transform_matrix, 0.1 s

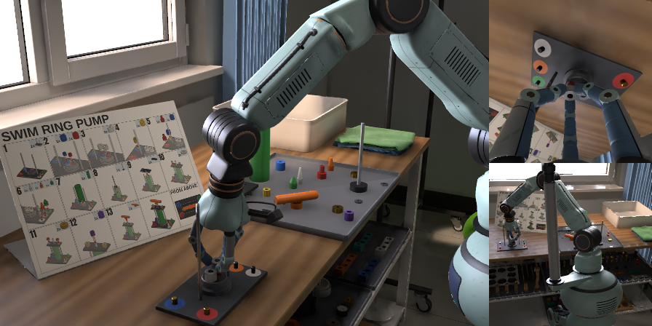R 457 288 62, 15 -11 -98, 36 93 -5, 15, tips 0 -15 146, 13 8 146, -15 8 146. Base. Camera 119 1156 565, 30 -90 -32, -95 -31 0
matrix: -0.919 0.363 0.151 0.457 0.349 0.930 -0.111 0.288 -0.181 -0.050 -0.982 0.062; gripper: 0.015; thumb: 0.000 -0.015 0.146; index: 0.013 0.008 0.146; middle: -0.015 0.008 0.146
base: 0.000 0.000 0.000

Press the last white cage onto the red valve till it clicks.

matrix: -0.920 0.363 0.151 0.456 0.349 0.931 -0.111 0.288 -0.181 -0.050 -0.982 0.056; gripper: 0.001; thumb: -0.001 -0.005 0.141; index: 0.002 0.001 0.140; middle: -0.001 0.001 0.139
